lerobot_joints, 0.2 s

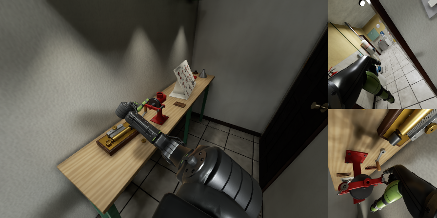R joints 31 33 -2 85 -22 -82 -77, 516 -607 185, -4 -100 1, 64 -3 -76, 72, tips 15 -12 123, 17 106 124, 6 43 74, -10 40 66, -21 39 60. L joints 47 60 -16 119 46 -77 34, 533 333 343, 46 1 -89, -89 -1 -46, 72, tips 15 13 123, 15 -106 124, 6 -43 74, -10 -40 66, -22 -39 59. Torso joints 425. Base. Head -60 34. Camera 66 -77 613, 41 -72 -56, -87 -50 0
{"right_j1.pos": 31.0, "right_j2.pos": 33.4, "right_j3.pos": -2.5, "right_j4.pos": 84.6, "right_j5.pos": -21.7, "right_j6.pos": -81.6, "right_j7.pos": -77.4, "right_grip.pos": 75, "right_thumb_x.pos": 15.2, "right_thumb_y.pos": -12.2, "right_thumb_z.pos": 123.0, "right_index_x.pos": 17.0, "right_index_y.pos": 105.8, "right_index_z.pos": 123.9, "right_middle_x.pos": 6.4, "right_middle_y.pos": 43.3, "right_middle_z.pos": 73.8, "right_ring_x.pos": -9.7, "right_ring_y.pos": 40.3, "right_ring_z.pos": 65.8, "right_little_x.pos": -21.0, "right_little_y.pos": 38.7, "right_little_z.pos": 60.0, "left_j1.pos": 46.5, "left_j2.pos": 60.3, "left_j3.pos": -16.3, "left_j4.pos": 119.1, "left_j5.pos": 46.0, "left_j6.pos": -76.9, "left_j7.pos": 34.3, "left_grip.pos": 75, "left_thumb_x.pos": 15.0, "left_thumb_y.pos": 12.6, "left_thumb_z.pos": 122.9, "left_index_x.pos": 15.1, "left_index_y.pos": -105.8, "left_index_z.pos": 123.6, "left_middle_x.pos": 6.3, "left_middle_y.pos": -43.5, "left_middle_z.pos": 74.1, "left_ring_x.pos": -9.8, "left_ring_y.pos": -40.1, "left_ring_z.pos": 66.0, "left_little_x.pos": -21.5, "left_little_y.pos": -39.4, "left_little_z.pos": 59.5, "t1.pos": 424.7, "forward.pos": 0.0, "left.pos": 0.0, "turn_left.pos": 0.0, "pan.pos": -60.1, "tilt.pos": 34.1}

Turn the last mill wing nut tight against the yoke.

{"right_j1.pos": 35.0, "right_j2.pos": 33.7, "right_j3.pos": -3.2, "right_j4.pos": 83.8, "right_j5.pos": -20.9, "right_j6.pos": -83.3, "right_j7.pos": -79.8, "right_grip.pos": 76, "right_thumb_x.pos": 15.2, "right_thumb_y.pos": -12.3, "right_thumb_z.pos": 123.3, "right_index_x.pos": 16.6, "right_index_y.pos": 107.6, "right_index_z.pos": 123.2, "right_middle_x.pos": 6.4, "right_middle_y.pos": 43.2, "right_middle_z.pos": 73.6, "right_ring_x.pos": -9.7, "right_ring_y.pos": 40.3, "right_ring_z.pos": 65.4, "right_little_x.pos": -20.7, "right_little_y.pos": 38.6, "right_little_z.pos": 60.0, "left_j1.pos": 46.4, "left_j2.pos": 60.4, "left_j3.pos": -16.2, "left_j4.pos": 119.4, "left_j5.pos": 46.1, "left_j6.pos": -76.9, "left_j7.pos": 34.4, "left_grip.pos": 75, "left_thumb_x.pos": 15.1, "left_thumb_y.pos": 12.6, "left_thumb_z.pos": 122.9, "left_index_x.pos": 15.1, "left_index_y.pos": -106.6, "left_index_z.pos": 123.5, "left_middle_x.pos": 6.3, "left_middle_y.pos": -43.5, "left_middle_z.pos": 73.3, "left_ring_x.pos": -9.8, "left_ring_y.pos": -40.1, "left_ring_z.pos": 66.1, "left_little_x.pos": -21.4, "left_little_y.pos": -39.4, "left_little_z.pos": 59.6, "t1.pos": 424.8, "forward.pos": 0.0, "left.pos": 0.0, "turn_left.pos": 0.0, "pan.pos": -60.0, "tilt.pos": 34.1}
